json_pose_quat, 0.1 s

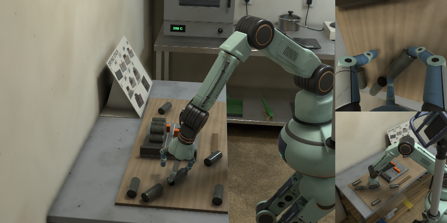R 486 294 47, 28 -11 -95, -81 51 -30, 81, tips 0 -43 146, 46 24 146, -45 22 146. Base. Camera 374 1714 993, 9 -89 -44, -99 -10 2
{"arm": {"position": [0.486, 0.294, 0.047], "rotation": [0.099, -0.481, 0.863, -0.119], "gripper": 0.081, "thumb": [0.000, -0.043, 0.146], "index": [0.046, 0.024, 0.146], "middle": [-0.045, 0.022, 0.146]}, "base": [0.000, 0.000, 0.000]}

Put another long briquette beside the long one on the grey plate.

{"arm": {"position": [0.486, 0.294, 0.052], "gripper": 0.066, "index": [0.038, 0.022, 0.146], "middle": [-0.036, 0.021, 0.146]}}
